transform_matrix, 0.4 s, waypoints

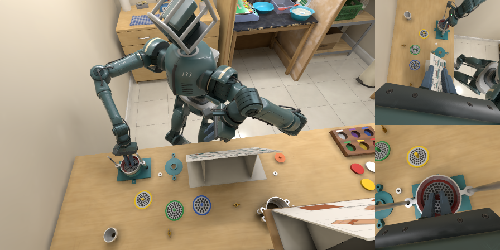R 550 -21 85, 37 34 -87, 70 -71 2, 12. L 336 323 436, 27 -41 -87, -82 -57 1, 20. Base. Camera 615 490 983, -41 -38 -83, -62 79 -6
right matrix: 0.613 0.699 0.367 0.550 0.611 -0.715 0.341 -0.021 0.501 0.015 -0.865 0.085; gripper: 0.012
left matrix: 0.502 -0.822 0.268 0.336 -0.715 -0.569 -0.406 0.323 0.486 0.012 -0.874 0.436; gripper: 0.020
base: 0.000 0.000 0.000

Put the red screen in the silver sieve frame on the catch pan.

right matrix: 0.614 0.699 0.367 0.550 0.611 -0.715 0.341 -0.021 0.500 0.015 -0.866 0.086; gripper: 0.025
